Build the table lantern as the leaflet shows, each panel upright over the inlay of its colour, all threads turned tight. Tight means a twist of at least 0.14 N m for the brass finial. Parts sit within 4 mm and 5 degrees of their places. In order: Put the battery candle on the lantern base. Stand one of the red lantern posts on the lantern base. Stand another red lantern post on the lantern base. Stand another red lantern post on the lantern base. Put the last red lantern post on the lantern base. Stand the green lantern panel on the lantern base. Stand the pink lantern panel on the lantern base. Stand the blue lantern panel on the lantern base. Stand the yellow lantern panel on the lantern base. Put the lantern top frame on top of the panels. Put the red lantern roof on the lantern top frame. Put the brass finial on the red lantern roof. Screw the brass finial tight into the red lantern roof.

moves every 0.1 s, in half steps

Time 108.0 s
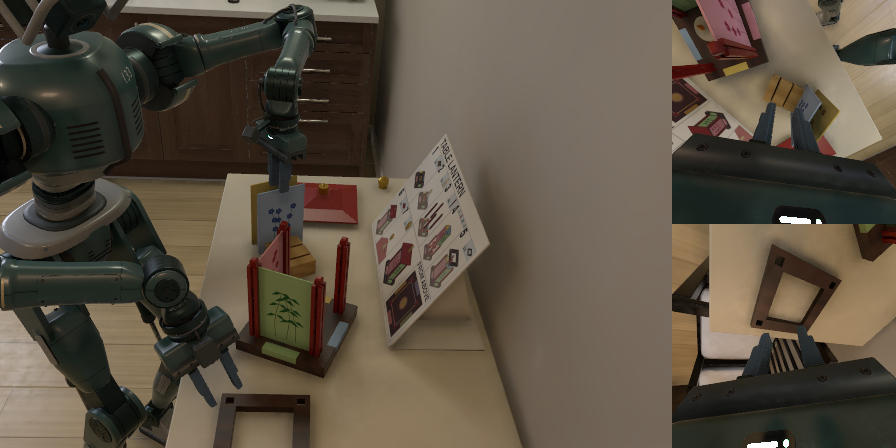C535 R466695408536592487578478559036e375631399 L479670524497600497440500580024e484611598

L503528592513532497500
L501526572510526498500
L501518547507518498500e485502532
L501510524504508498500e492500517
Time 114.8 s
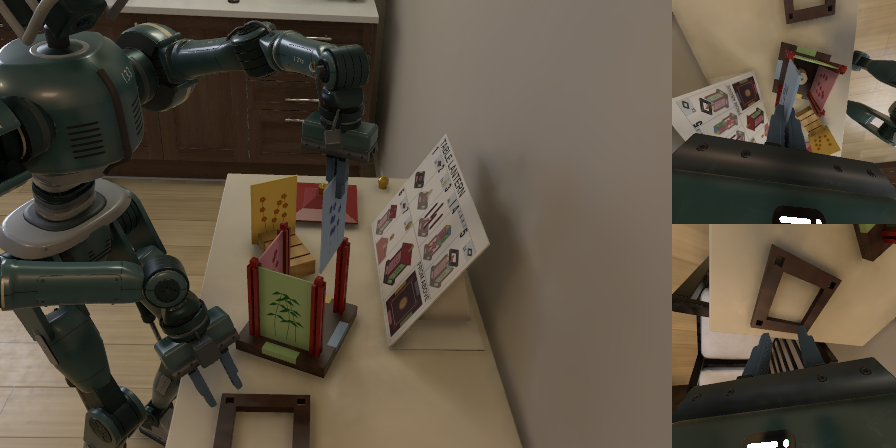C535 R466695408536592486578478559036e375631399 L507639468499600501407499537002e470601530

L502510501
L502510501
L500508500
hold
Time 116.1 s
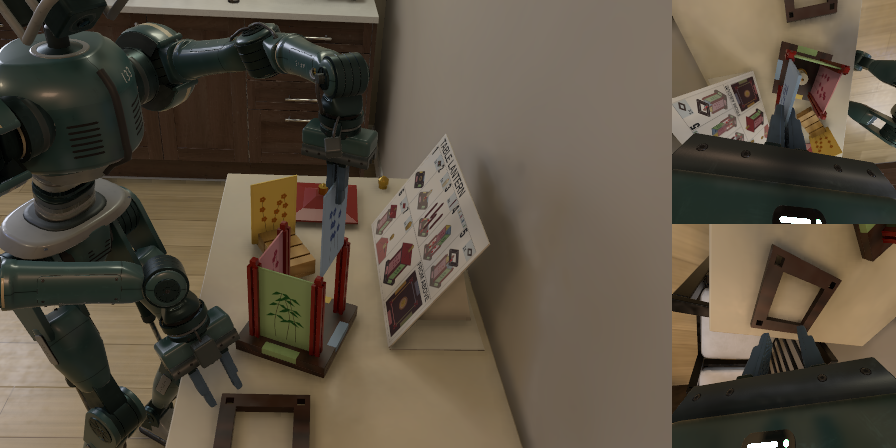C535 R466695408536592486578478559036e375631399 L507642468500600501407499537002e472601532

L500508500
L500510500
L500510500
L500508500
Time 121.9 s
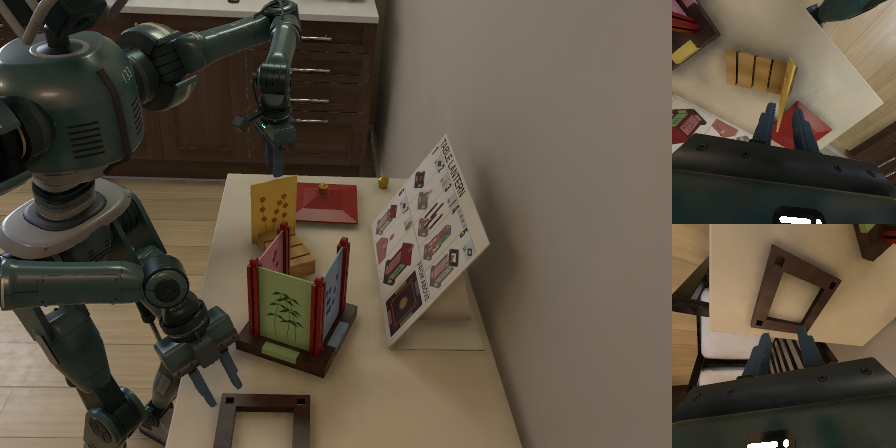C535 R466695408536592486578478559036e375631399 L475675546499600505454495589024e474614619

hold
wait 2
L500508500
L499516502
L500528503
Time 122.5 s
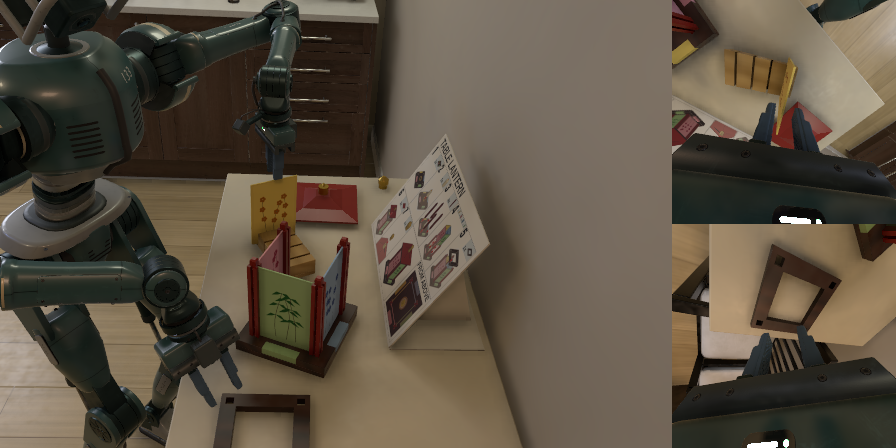C535 R466695408536592486578478559036e375631399 L475677547499600505454495589024e474615619

L500538503499500502500
L499542502
L499542502
L499536502
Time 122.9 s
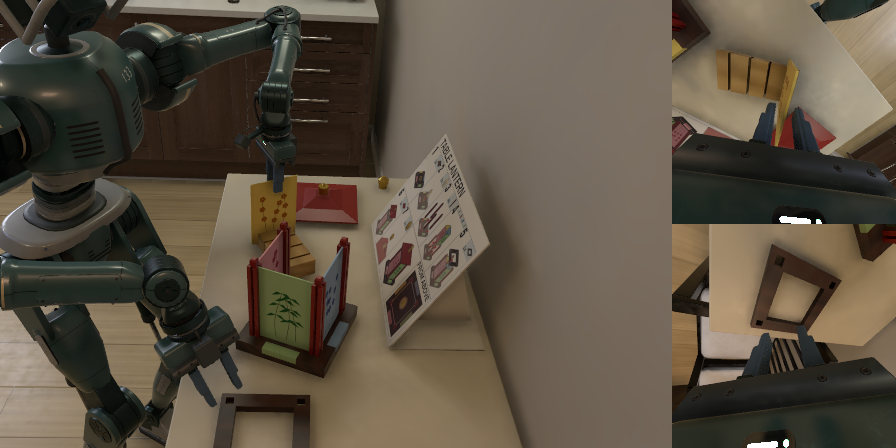C535 R466695408536592486578478559036e375631399 L474686547498600504454495589024e475618619

L499530502
L500522500
L500514500
hold
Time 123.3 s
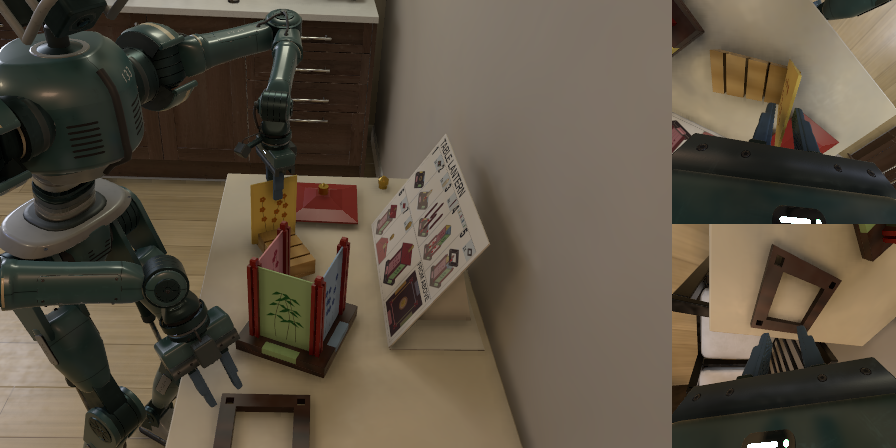C535 R466695408536592486578478559036e375631399 L474690547498600504454495589024e475620618

hold
L500500500500500500476
hold
hold
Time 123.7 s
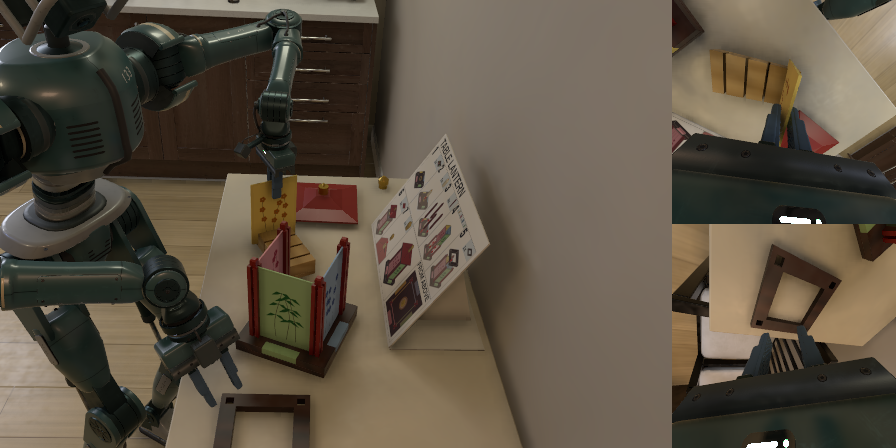C535 R466695408536592486578478559036e375631399 L474690547498600504454495589006e475620618

hold
hold
hold
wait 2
L500486500
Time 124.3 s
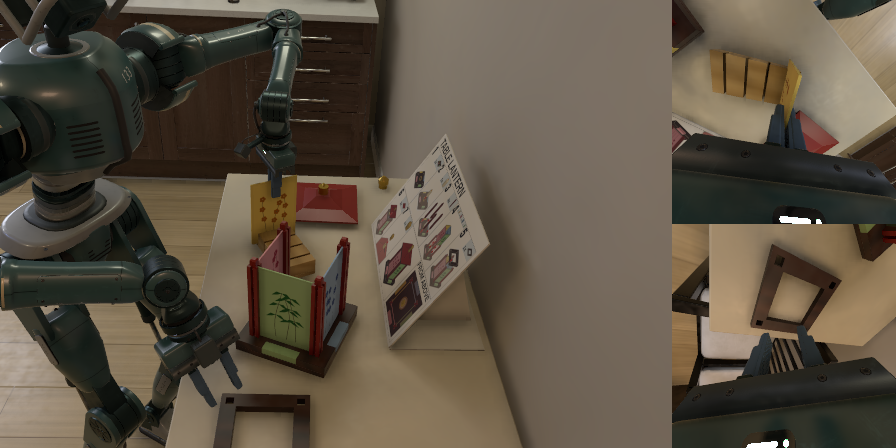C535 R466695408536592486578478559036e375631399 L474690547498600504454495589002e475620618

L500472500
L500452500e494478501
L500436500
L503424490502504501500
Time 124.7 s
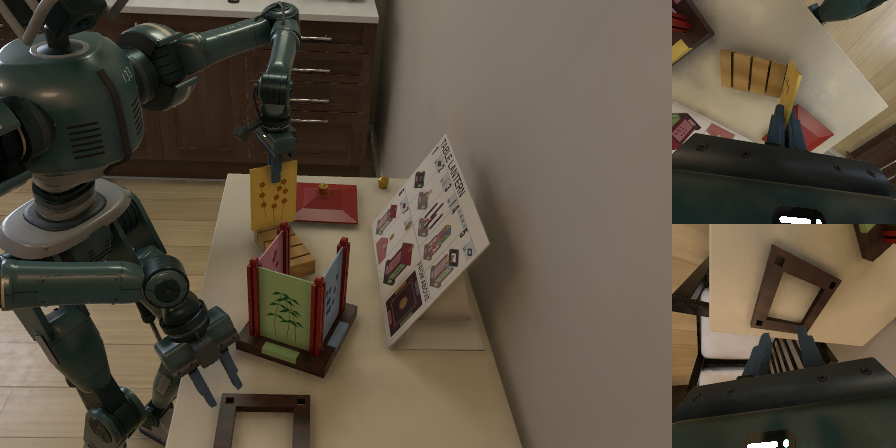C535 R466695408536592486578478559036e375631399 L474679547498600504454495589002e474616619

L509424476500510500500
L518424455500518500500
L525424438499526502500
L530428424497530500500
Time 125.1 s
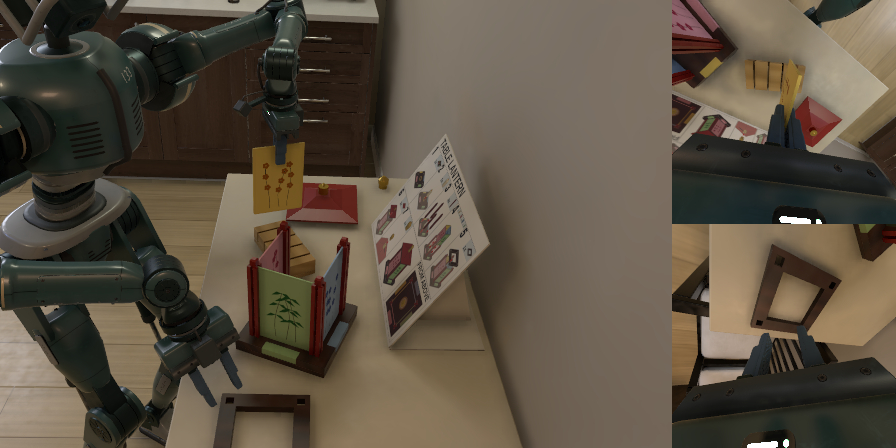C535 R466695408536592486578479559036e375631399 L479662536498600504469495595002e478609611

L534434419497532500500e523456424
L534438417497534500500
L533442414497536500500
L535444412497536497500
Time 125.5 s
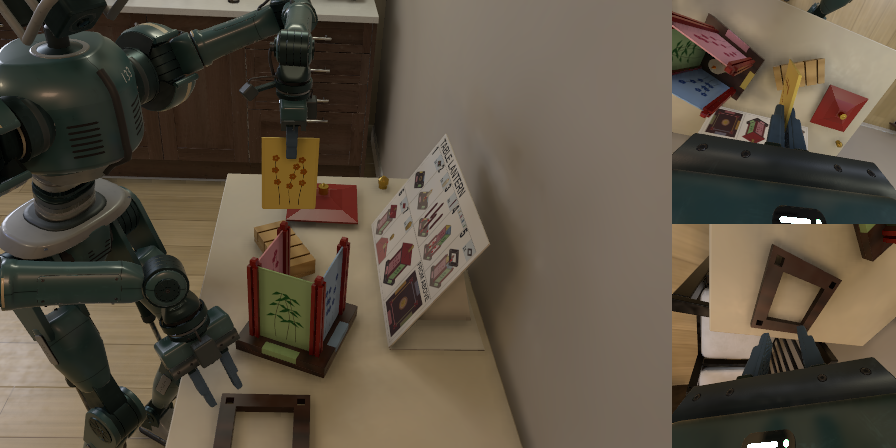C535 R466695408536592486578479559036e375631399 L486649518498600503494497600002e482600593

L537448412497536497500
L539452410498538499500
L537458412498538499500
L535470415497536497500e495488411
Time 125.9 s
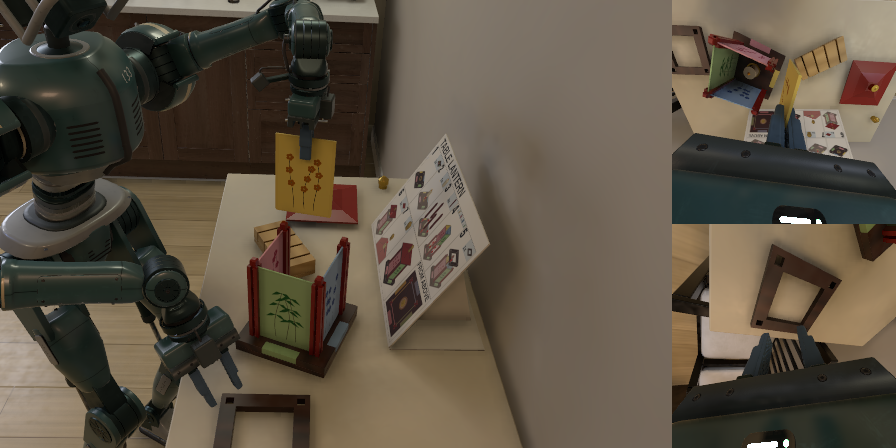C535 R466695408536592486578479559036e375631399 L494639499499600502522498597002e483597573

L533482424497532497500e491494421
L524494445498522499500e492500443
L514502467498512499500
L507502485498506499500
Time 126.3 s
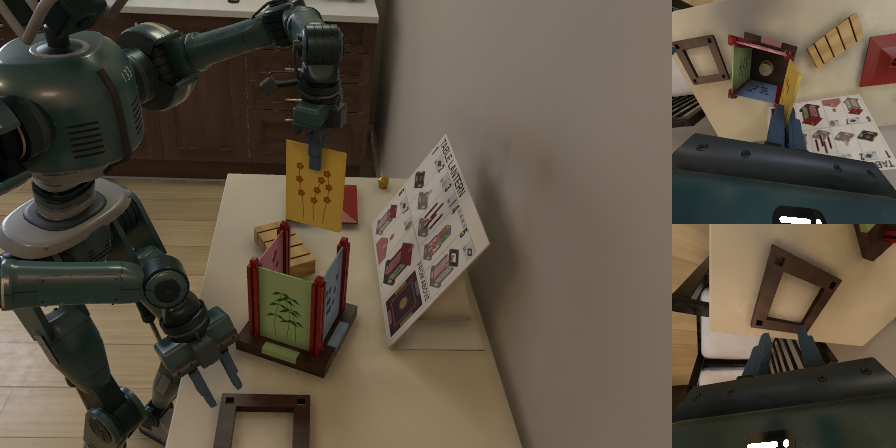C535 R466695408536592486578479559036e375630399 L498638488500600501536499593002e482596560

hold
hold
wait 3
L500502500
L500506500
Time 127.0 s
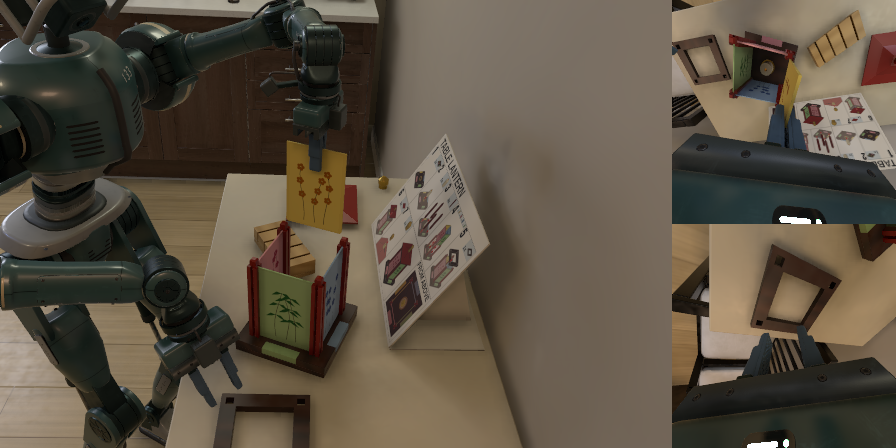C535 R466695408536592486578478559036e375630399 L498638488500600501537499593002e482597559

L501510498
L501510498
L500510500
L499510502
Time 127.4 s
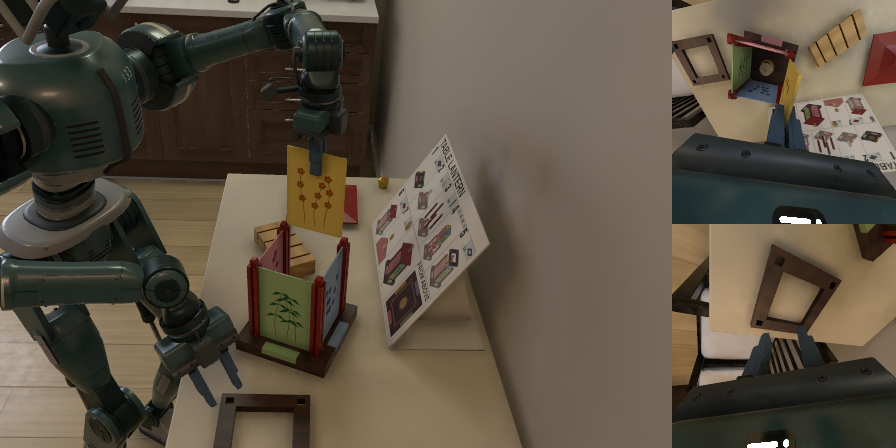C535 R466695408536592486578478559036e375630399 L498640488500600501537499593002e482597559

L500508500
hold
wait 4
L500500500
L500502500
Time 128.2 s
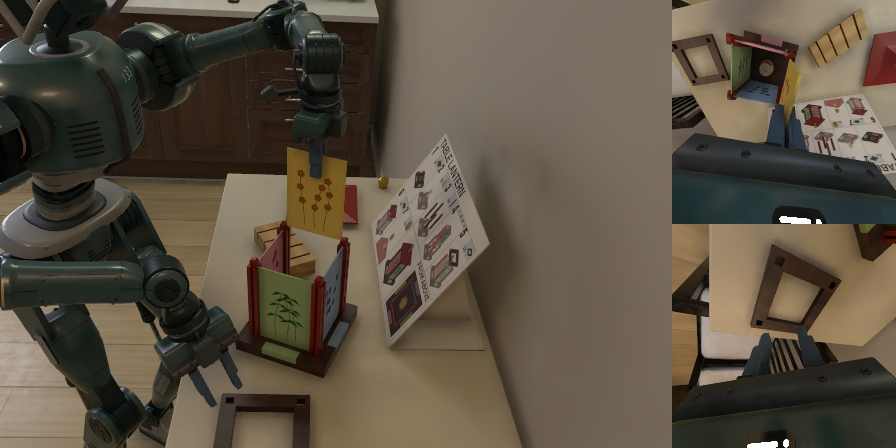C535 R466695408536592486578478559036e375630399 L498641487500600501537499593002e482598559

L500506500500498500500
L500508500
L500508500
L500508500
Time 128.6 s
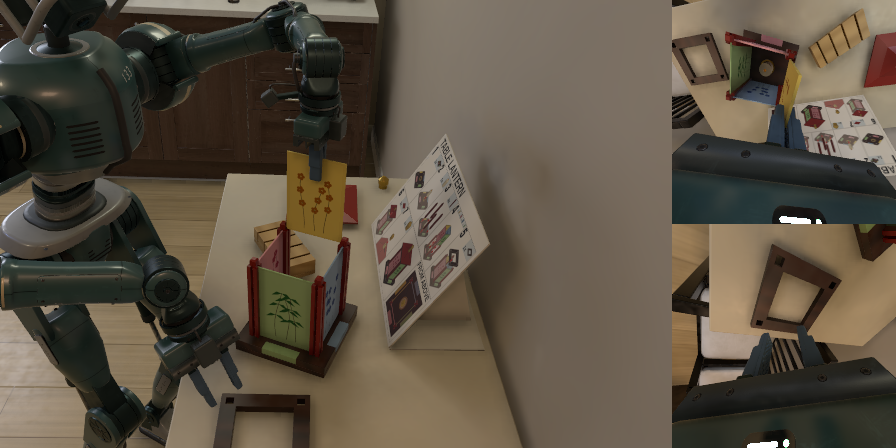C535 R466695408536592486578478559036e375630399 L498643487500600501536499593002e483599560

L500510500
L500510500
L499510502
L499508502
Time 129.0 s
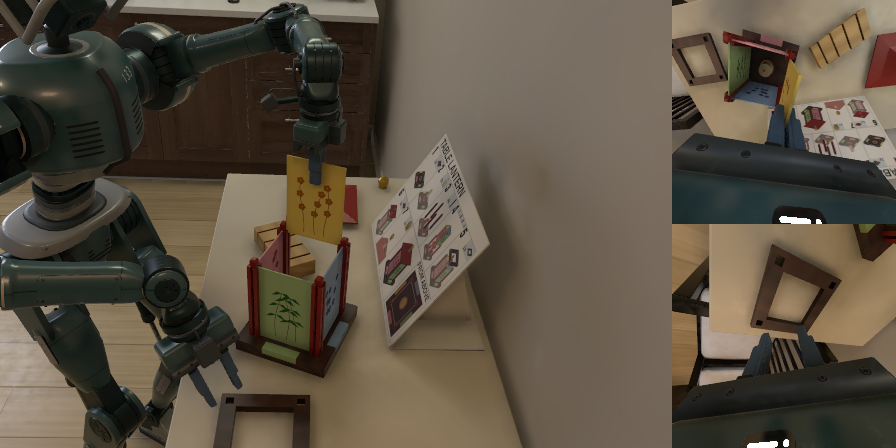C535 R466695408536592486578478559036e375630399 L498645488500600501536499593002e483600560

L500506500
hold
hold
L498500499
hold
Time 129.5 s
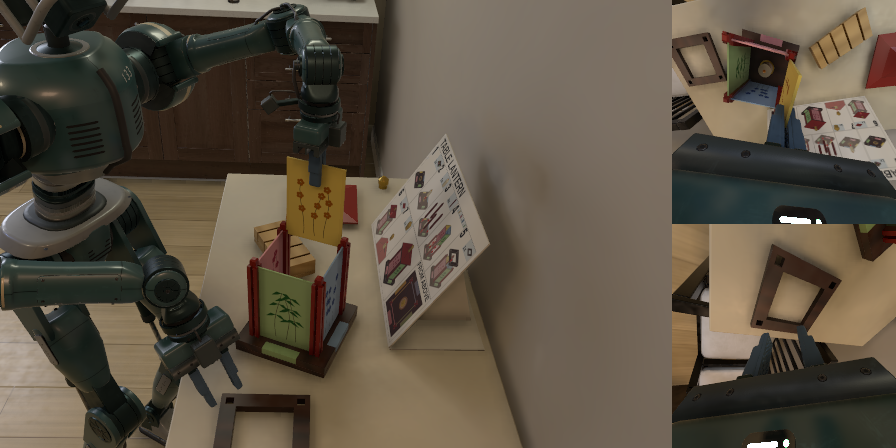C535 R466695408536592486578478559036e375630399 L498646488500600501536499593002e483600560

L500500500
L500504500
L500510500
L500522500
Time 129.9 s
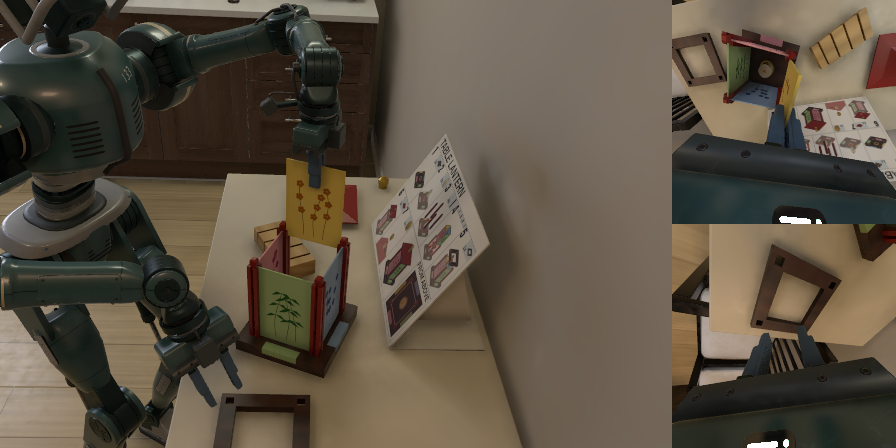C535 R466695408536592486578478559036e375630399 L498647487500600501536499593002e483600560

L500534500500502500500
L500546500
L500556500
L502562501
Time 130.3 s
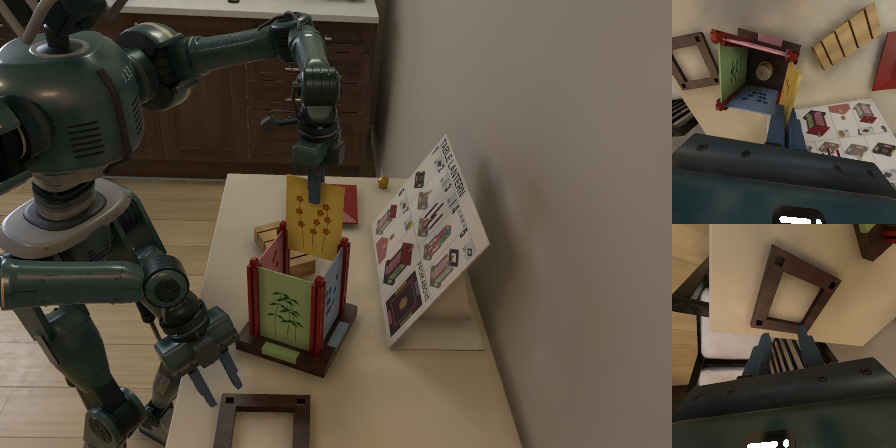C535 R466695408536592486578478559036e375630399 L498655487500600501537499593002e485605561

L500566500
L501568498
L501566498e505524497
L500566500e504522498
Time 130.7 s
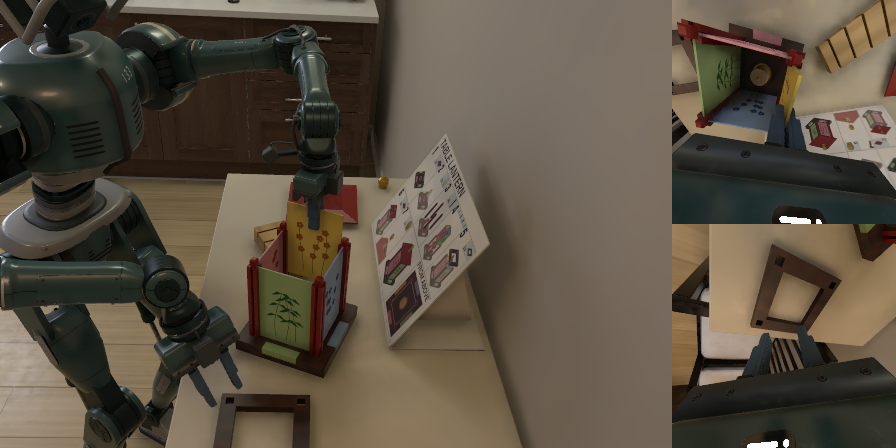C535 R466695408536592486578478559036e375630399 L498671487500600501537499593002e487611561

L498564499
L500556500
L500542500
L500528500
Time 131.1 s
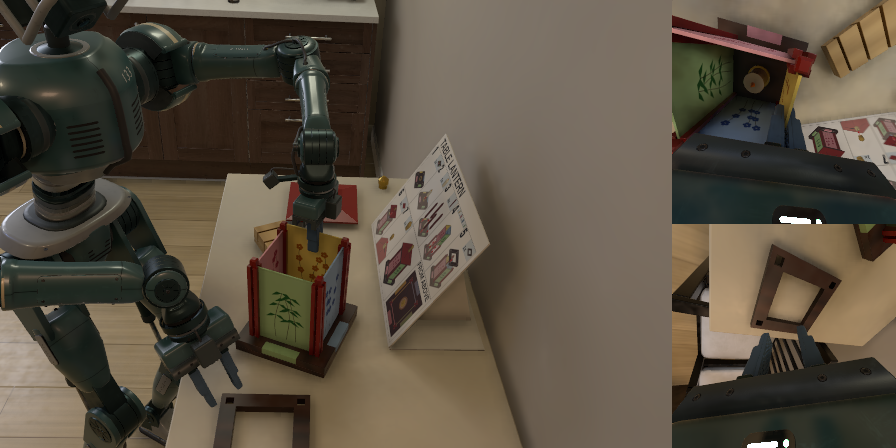C535 R466695408536592486578478559036e375631399 L498683487500600501537499593002e487616560

L500518500
L500510500
hold
hold
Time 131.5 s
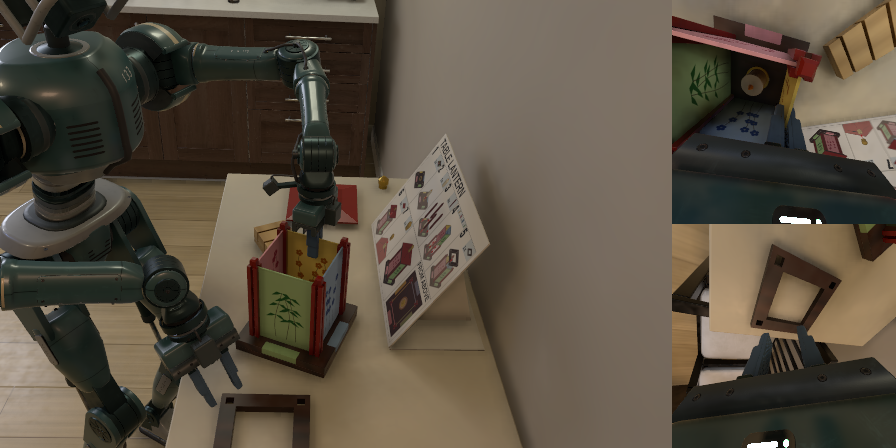C535 R466695408536592486578478559036e375631399 L498686487500600501537499593002e488618560

hold
R499506502502506504520 L500500500500500500517
R497514500507514508500 L500498500
R496526502514526514500 L500486500
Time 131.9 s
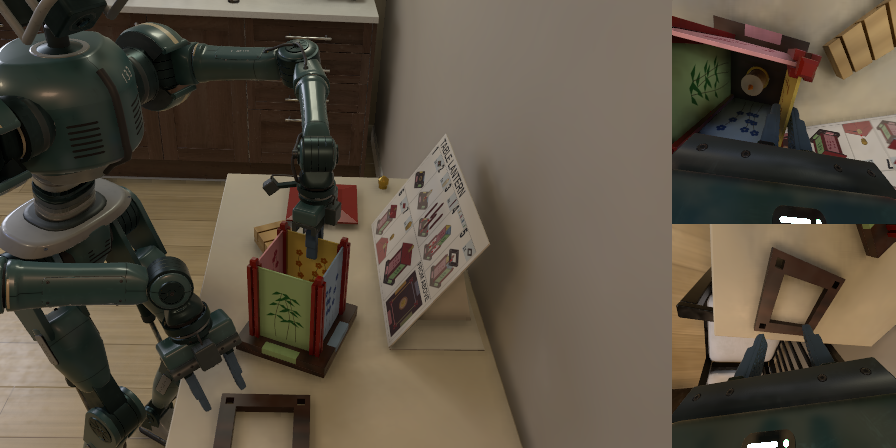C535 R466697408531594487583480552055e376631399 L498685487500600501537499593016e488618560

R495534503519536518500 L500472500
R493538502518542522500 L499452507
R493538502517542524500 L498442519
R493538502517542524500 L491458547
